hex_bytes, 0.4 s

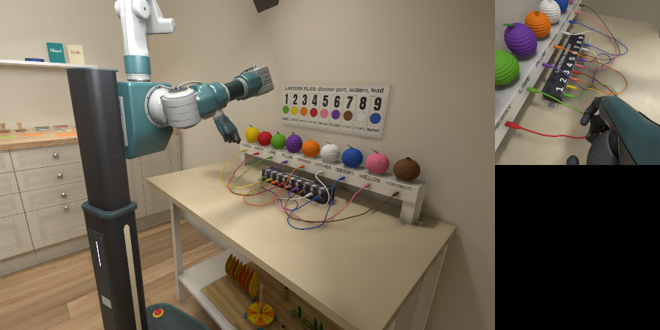R -61 252 1247, 20 85 48, 58 30 -76, 29, tips 15 16 107, 16 77 108, 6 43 75, -10 40 66, -21 39 60. Base. Camera 442, 1 29 96, 100 -2 0

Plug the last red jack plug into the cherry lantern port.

done
